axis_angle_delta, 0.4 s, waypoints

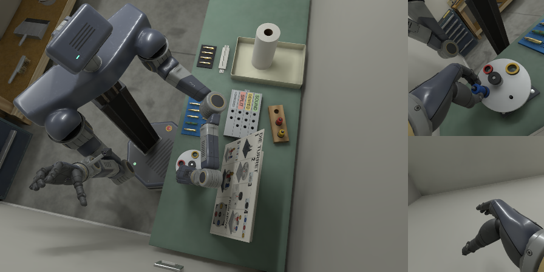R 350 -304 617, 82 -26 50, -52 -1 85, 96, tips 15 -12 123, 21 106 124, 4 106 125, -13 107 122, -28 104 102. L 445 -34 111, 0 0 -100, 93 36 0, 19, tips 16 -30 124, 24 -63 125, 6 -65 125, -10 -43 56, -22 -42 51. Base. Camera 700 -117 1271, -26 21 -94, 75 66 -6

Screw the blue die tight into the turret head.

right position: 0.1 -0.1 0.0; rotation: 0.63 0.78 -0.01 0.1; thumb: 0.0 0.0 0.0; ring: 0.0 0.0 0.0
left position: 0.0 -0.3 0.0; rotation: 0.00 -0.01 1.00 43.4; gripper: 2.7; thumb: 0.0 0.3 0.0; index: 0.0 -0.4 0.0; middle: 0.0 -0.4 0.0; ring: 0.0 0.0 0.0; little: 0.0 0.0 0.0
base: 0.0 0.0 0.0
